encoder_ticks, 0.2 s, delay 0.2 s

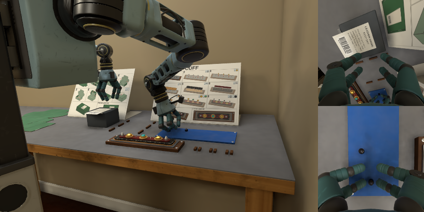R joints 78 7 -110 77 -110 83 57, 469 -52 10, 12 -32 -94, -93 -36 0, 19, tips 19 -18 109, 19 18 109, -19 18 109, -19 -17 110. L joints 86 75 -94 122 -95 83 48, 397 294 140, 0 0 -100, 100 2 0, 40, tips 19 28 131, 19 -28 131, -19 -28 131, -19 28 131. Torso joints 719. Base. Camera -164 -610 293, 69 70 -20, 70 -71 -6
2935,2126,799,2929,796,2998,2691,19,19,-18,109,19,18,109,-19,18,109,-19,-17,110,3028,2903,973,3432,964,2998,2593,40,19,28,131,19,-28,131,-19,-28,131,-19,28,131,719,0,0,2048

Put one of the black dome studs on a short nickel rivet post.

2934,2125,798,2931,796,2998,2693,4,19,-9,109,19,10,109,-19,10,109,-19,-8,110,3028,2903,973,3432,964,2998,2593,40,19,28,131,19,-28,131,-19,-28,131,-19,28,131,719,0,0,2048
